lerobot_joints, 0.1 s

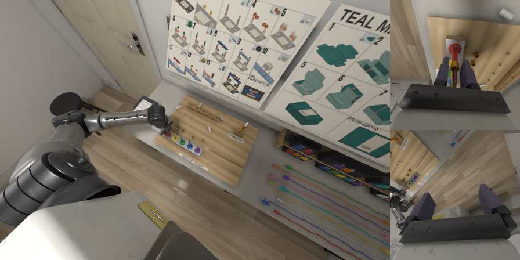R joints 114 73 -72 130 -55 115 -90, 300 -330 596, 0 0 -100, -39 -92 0, 94. L joints 2 57 -32 124 47 -88 137, 318 327 126, 0 0 -100, 100 4 0, 25. Torso joints 550. Base. Head 37 69. Camera 205 34 813, 29 22 -93, 60 -80 0
{"right_j1.pos": 114.4, "right_j2.pos": 72.8, "right_j3.pos": -71.9, "right_j4.pos": 130.3, "right_j5.pos": -55.0, "right_j6.pos": 115.2, "right_j7.pos": -90.2, "right_grip.pos": 100, "left_j1.pos": 1.7, "left_j2.pos": 57.4, "left_j3.pos": -31.6, "left_j4.pos": 124.3, "left_j5.pos": 47.4, "left_j6.pos": -87.6, "left_j7.pos": 137.1, "left_grip.pos": 27, "t1.pos": 550.2, "forward.pos": 0.0, "left.pos": 0.0, "turn_left.pos": 0.0, "pan.pos": 37.0, "tilt.pos": 68.8}

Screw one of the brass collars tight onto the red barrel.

{"right_j1.pos": 114.4, "right_j2.pos": 72.8, "right_j3.pos": -71.9, "right_j4.pos": 130.3, "right_j5.pos": -55.1, "right_j6.pos": 115.2, "right_j7.pos": -90.2, "right_grip.pos": 100, "left_j1.pos": -1.3, "left_j2.pos": 54.5, "left_j3.pos": -26.8, "left_j4.pos": 124.3, "left_j5.pos": 45.9, "left_j6.pos": -90.3, "left_j7.pos": 155.2, "left_grip.pos": 0, "t1.pos": 550.2, "forward.pos": 0.0, "left.pos": 0.1, "turn_left.pos": 0.0, "pan.pos": 36.9, "tilt.pos": 68.8}
